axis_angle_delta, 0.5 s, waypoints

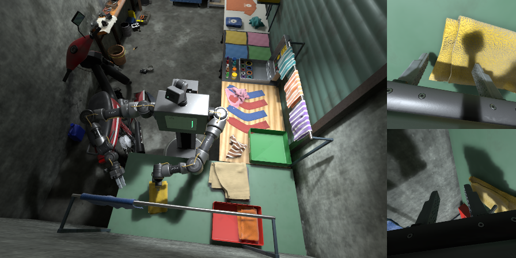R 553 -362 983, 78 43 -45, -50 0 -87, 45. L 490 -148 837, 15 -15 -98, 97 21 11, 79. Base. Camera 769 123 2278, -48 -3 -88, -9 100 2

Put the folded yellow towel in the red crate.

right position: -0.1 0.0 0.0
left position: 0.0 0.0 -1.9; rotation: -0.63 -0.74 0.23 0.1
base: 0.0 0.0 0.0
